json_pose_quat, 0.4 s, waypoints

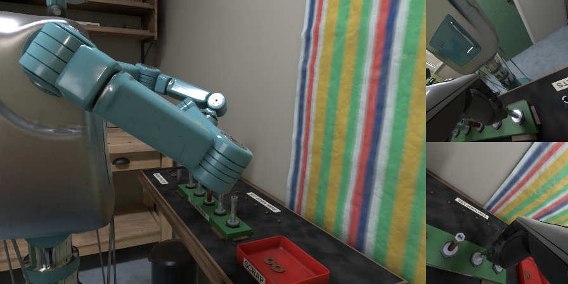R 433 -66 120, 0 1 -100, 95 -31 0, 4, tips 15 32 124, 16 58 126, 6 45 62. L 431 158 119, 0 -1 -100, 93 38 -1, 4, tips 16 -33 125, 16 -59 126, 7 -45 63. Base. Camera 37 -815 422, 43 88 -21, 90 -43 4
{"right": {"position": [0.433, -0.066, 0.120], "rotation": [0.003, -0.808, -0.589, -0.002], "gripper": 0.004, "thumb": [0.015, 0.032, 0.124], "index": [0.016, 0.058, 0.126], "middle": [0.006, 0.045, 0.062]}, "left": {"position": [0.431, 0.158, 0.119], "rotation": [0.003, 0.558, 0.830, -0.005], "gripper": 0.004, "thumb": [0.016, -0.033, 0.125], "index": [0.016, -0.059, 0.126], "middle": [0.007, -0.045, 0.063]}, "base": [0.000, 0.000, 0.000]}

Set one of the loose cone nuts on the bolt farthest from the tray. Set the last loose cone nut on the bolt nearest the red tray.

{"right": {"position": [0.432, -0.067, 0.119], "rotation": [-0.001, -0.836, -0.549, 0.000], "gripper": 0.000, "thumb": [0.016, 0.043, 0.121], "index": [0.017, 0.049, 0.122]}, "left": {"position": [0.431, 0.158, 0.118], "rotation": [0.000, 0.598, 0.802, -0.002], "gripper": 0.000, "thumb": [0.016, -0.044, 0.122], "index": [0.018, -0.048, 0.122]}}
